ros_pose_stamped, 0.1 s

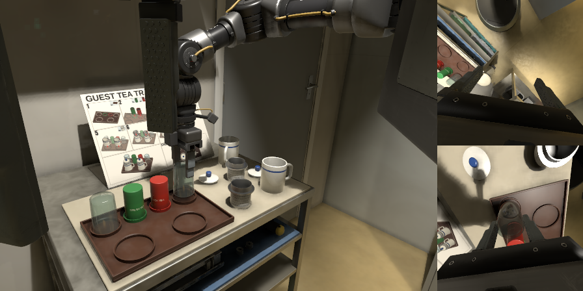R 537 -281 109, 0 0 -100, -80 60 0, 53. L 372 240 388, 0 0 -100, 0 100 0, 110. Base. Camera 286 361 442, 22 -91 -36, -97 -24 2
right_pose: {position: {x: 0.5369, y: -0.2812, z: 0.1087}, orientation: {x: -0.449, y: 0.894, z: 0.001, w: 0.002}}
right_gripper: {position: 0.0529}
left_pose: {position: {x: 0.3721, y: 0.2400, z: 0.3884}, orientation: {x: 0.000, y: -1.000, z: 0.000, w: 0.000}}
left_gripper: {position: 0.1100}
base: {forward: 0.0000, left: 0.0000, turn_left: 0.000}

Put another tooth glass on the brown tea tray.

right_pose: {position: {x: 0.5360, y: -0.2811, z: 0.0976}, orientation: {x: -0.449, y: 0.893, z: 0.001, w: 0.003}}
right_gripper: {position: 0.0409}
left_pose: {position: {x: 0.3719, y: 0.2398, z: 0.3885}, orientation: {x: 0.000, y: -1.000, z: 0.001, w: 0.000}}
